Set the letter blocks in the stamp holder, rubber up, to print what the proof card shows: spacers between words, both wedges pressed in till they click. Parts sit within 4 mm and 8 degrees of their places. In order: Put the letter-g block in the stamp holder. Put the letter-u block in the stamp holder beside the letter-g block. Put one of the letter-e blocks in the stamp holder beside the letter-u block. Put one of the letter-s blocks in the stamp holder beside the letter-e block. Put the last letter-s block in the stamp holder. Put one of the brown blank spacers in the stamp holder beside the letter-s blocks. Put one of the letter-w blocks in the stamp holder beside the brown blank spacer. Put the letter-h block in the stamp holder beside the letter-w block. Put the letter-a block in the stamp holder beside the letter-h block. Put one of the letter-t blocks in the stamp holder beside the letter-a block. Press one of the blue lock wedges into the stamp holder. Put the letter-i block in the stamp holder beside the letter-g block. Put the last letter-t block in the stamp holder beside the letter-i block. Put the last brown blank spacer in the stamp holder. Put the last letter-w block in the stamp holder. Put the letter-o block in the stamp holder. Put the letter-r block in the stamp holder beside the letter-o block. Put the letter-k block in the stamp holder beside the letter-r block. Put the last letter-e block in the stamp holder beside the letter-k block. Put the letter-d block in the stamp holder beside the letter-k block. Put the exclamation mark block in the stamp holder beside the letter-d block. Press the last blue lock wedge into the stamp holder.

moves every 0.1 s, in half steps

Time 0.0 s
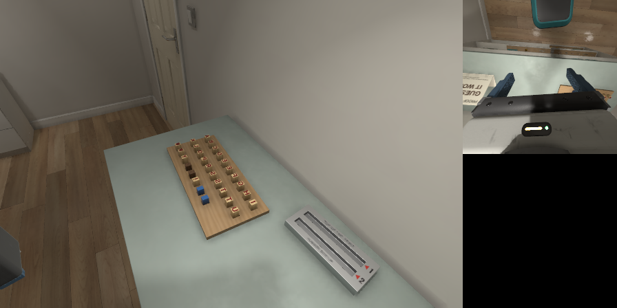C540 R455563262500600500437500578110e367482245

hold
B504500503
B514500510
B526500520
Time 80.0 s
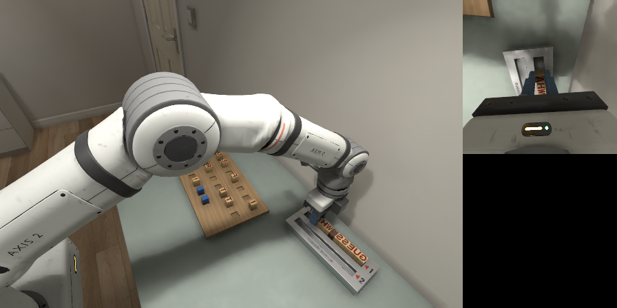C540 R562635339501600500582499557019e485536307

hold
hold
hold
R500498500
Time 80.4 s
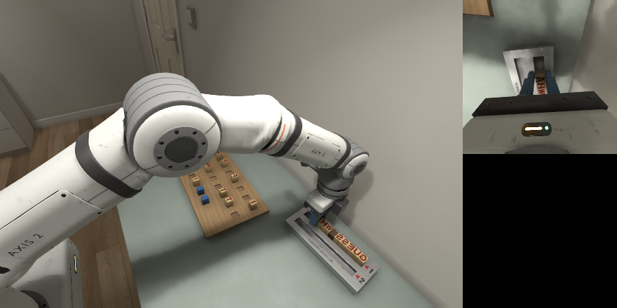C540 R562635339501600500582499557023e485536307

R500494500500500500504
R497478501
R491460503
R461450511500504500500
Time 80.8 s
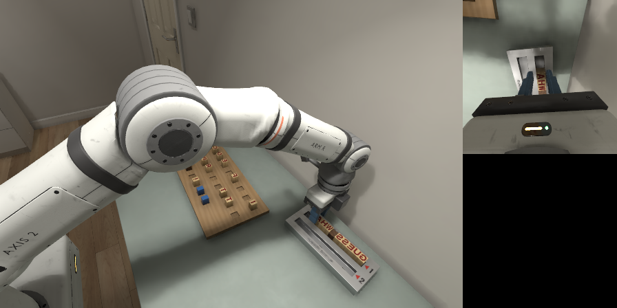C540 R561630340501600500582499557027e483534306

R429454520500506500505
R404470527499506502500
R395488528499506502500
R391498529499508502500
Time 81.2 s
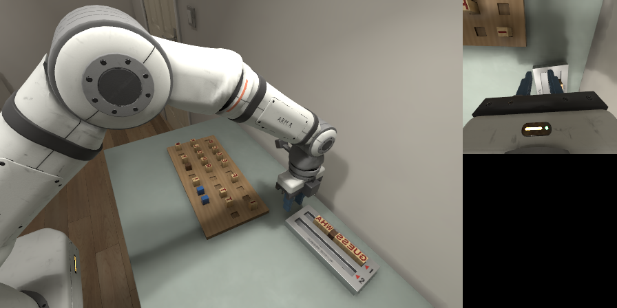C540 R542625345501600500585499553032e473520308

R391500529499508502500
R390498531499508502500
R391500529499508502500
R391500529499506502500
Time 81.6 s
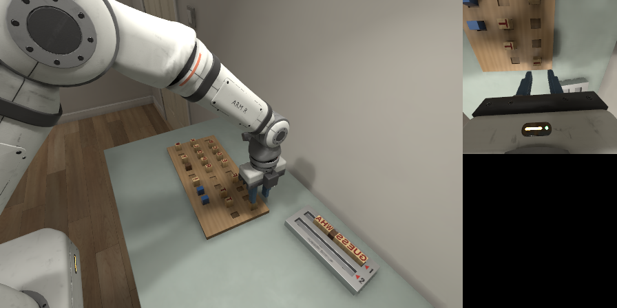C540 R520625351500600500588500548032e461510310

R395502528499506502500
R411510525502508501500
R431520520502508501500
R457524512
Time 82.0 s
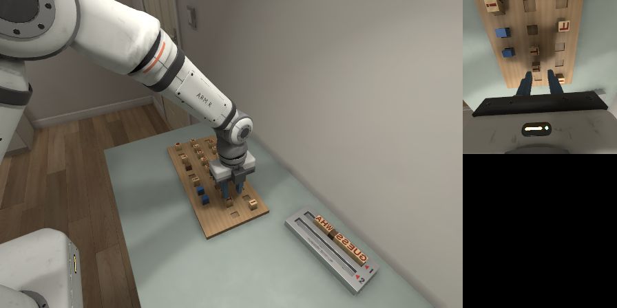C540 R503628356500600500590500543032e452505313

R480520504
R496512501
R498504499
hold
hold
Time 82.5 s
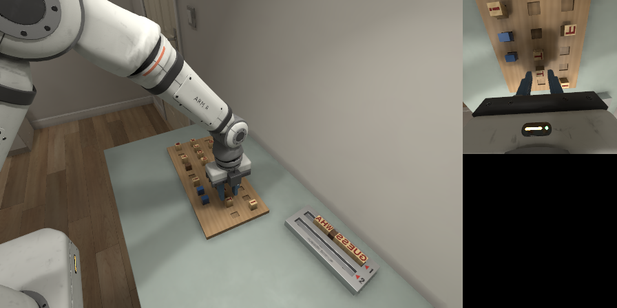C540 R501630357500600500590500543032e452506314

R500514500
R502526501500500500496
R500532500
R501524498
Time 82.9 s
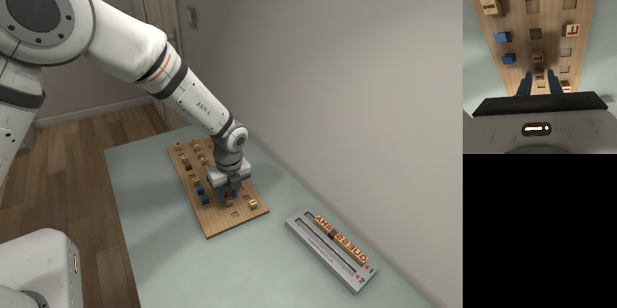C540 R501634357500600500590500543030e453508315

R499514497
hold
hold
R500500500500500500484
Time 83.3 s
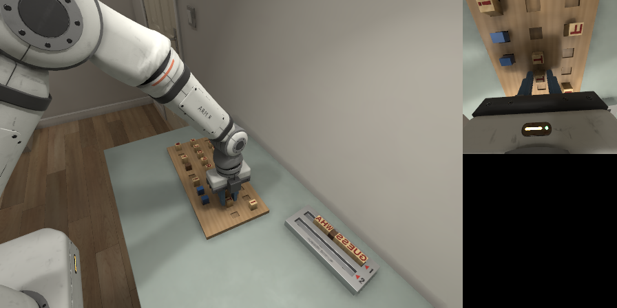C540 R501636356500600500590500543028e454509316

hold
hold
hold
R500496500
R500482500500500500490
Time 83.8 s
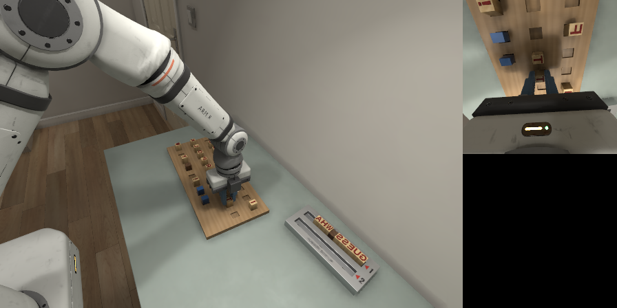C540 R501636356500600500590500543019e454509316

R502464501
R513438498500496500500
R531422493500494500500
R565438485500494500500
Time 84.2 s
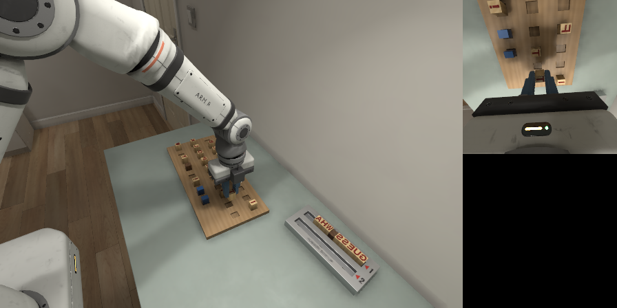C540 R504625356500600500589500545019e451504312

R595468477498494499500
R615492475498492499500
R616498475500492500500
R615500475501492498500
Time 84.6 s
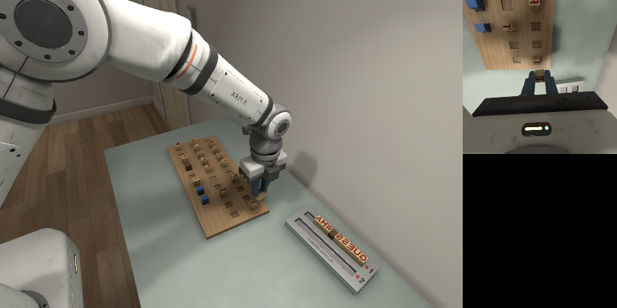C540 R525621351499600500587501550019e461510309

R615500475501494498500
R615502475501494498500
R610502475501492498500
R597510478499492497500
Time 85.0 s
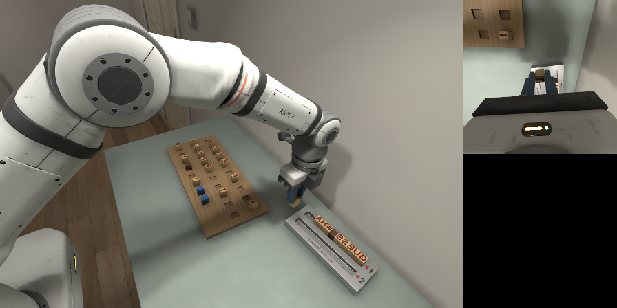C540 R548621346500600500584500554019e474522308

R577518482499494497500
R547522489501496498500
R523520494
R507512498
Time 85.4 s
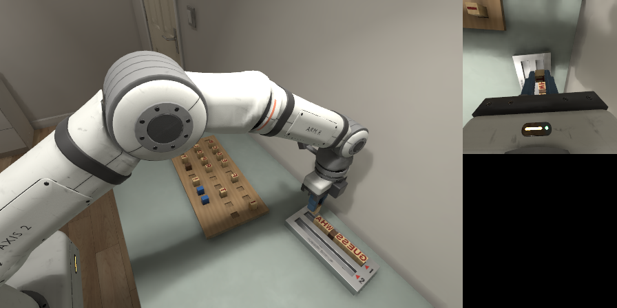C540 R560625343501600500582499557019e481531308

hold
hold
hold
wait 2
R500512500
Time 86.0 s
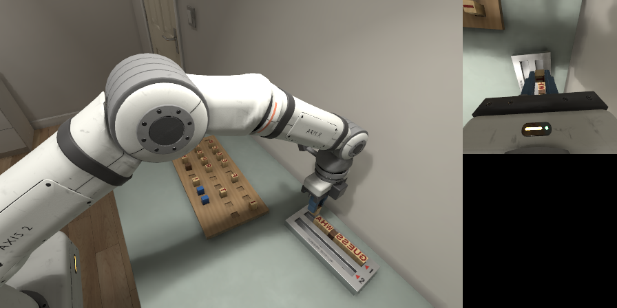C540 R560626343501600500582499557019e481531308

R500526500
R500532500
R500526500
R500522500
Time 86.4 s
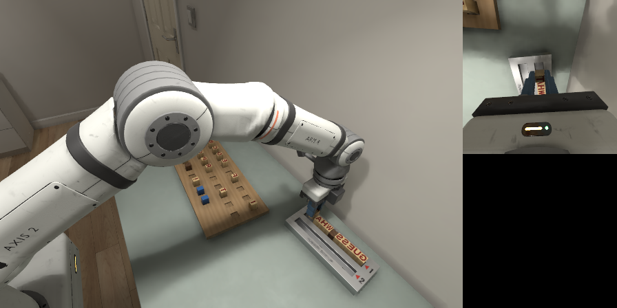C540 R560631343501600500582499557019e482533308

R501522498
R503518499
R501512496
hold
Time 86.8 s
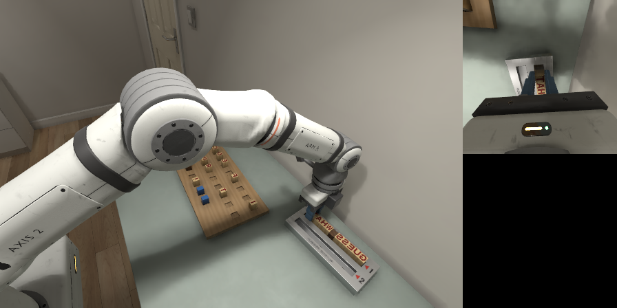C540 R560635343501600500582499557019e483535308

R501502498
hold
hold
hold
R500500500500500500510
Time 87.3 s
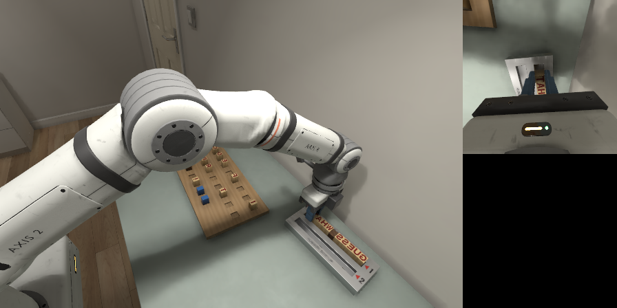C540 R560635343501600500582499557019e484535308

R500500500500500500504
hold
hold
R498488499500500500504
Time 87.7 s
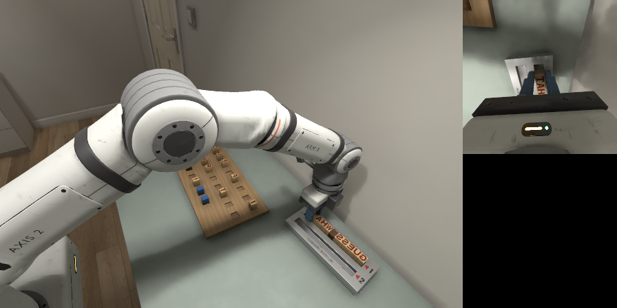C540 R560635343501600500582499557023e484535308

R496466501
R475452505
R440450513500504500500
R408464520500506500505
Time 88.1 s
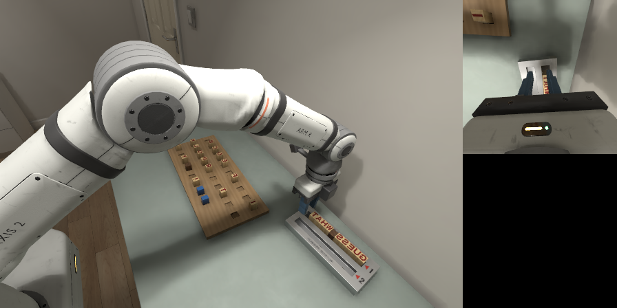C540 R552627344501600500583499555031e479528308

R390480523500506500500
R386496523499506502500
R384500523499506502500
R386500523499506502500
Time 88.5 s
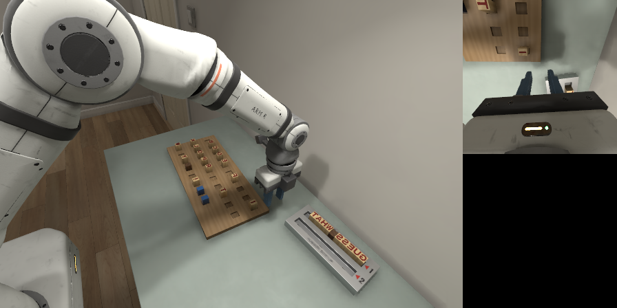C540 R529625349501600500585499552032e466514309

R384498523499506502500
R386498523499506502500
R386498523499506502500
R386500523499506502500
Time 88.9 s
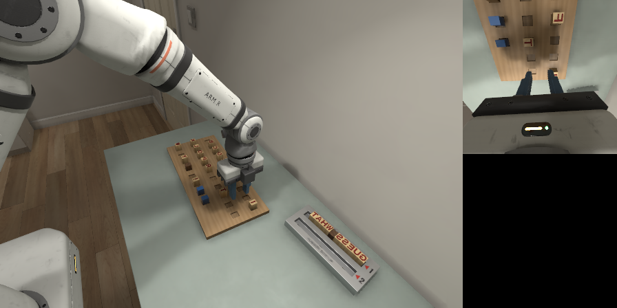C540 R506625354500600500588500548032e453505311

R386502523499506502500
R395506522499506502500
R412514519502506501500
R438520512502506501500
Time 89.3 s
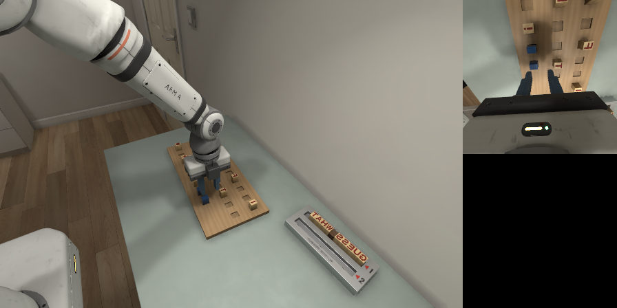C540 R486627359500600500590500544032e443501313

R467524506
R487518502
hold
R500502500
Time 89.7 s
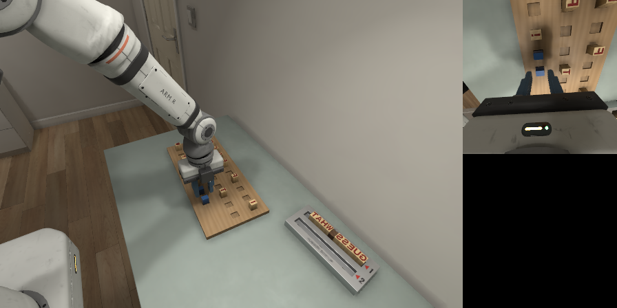C540 R483630359500600500590500543032e442501315

hold
hold
hold
R500512500
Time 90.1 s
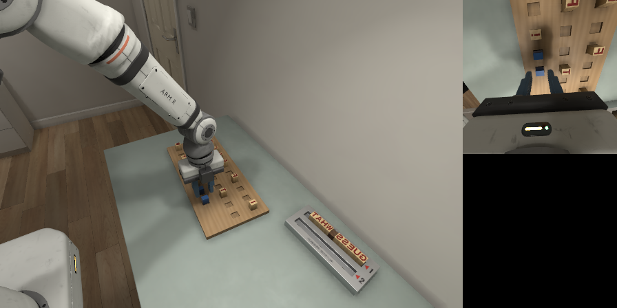C540 R483630359500600500590500543032e442501315

R500526500500500500496
R500532500
R500526500
R498514499
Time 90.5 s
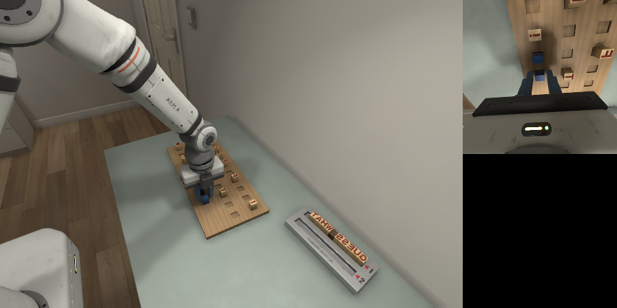C540 R484636359500600500590500543028e445504317

hold
hold
R500500500500500500484
hold
